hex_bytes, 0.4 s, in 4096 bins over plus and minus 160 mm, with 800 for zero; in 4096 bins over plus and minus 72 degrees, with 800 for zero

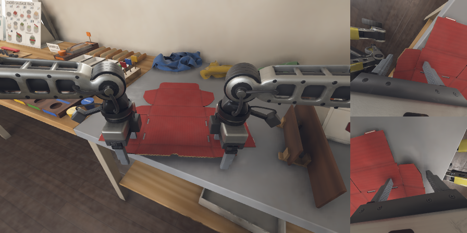R 129 357 271, 0 100 0, -3 0 -100, 89. L -131 358 280, 0 100 0, 3 0 100, 80. Base. Head 2 41. Camera 377, 0 66 76, 100 0 0

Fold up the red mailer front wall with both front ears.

8018727EC7FF800819CE87FC7BB7F480180081FEE3800800800800800
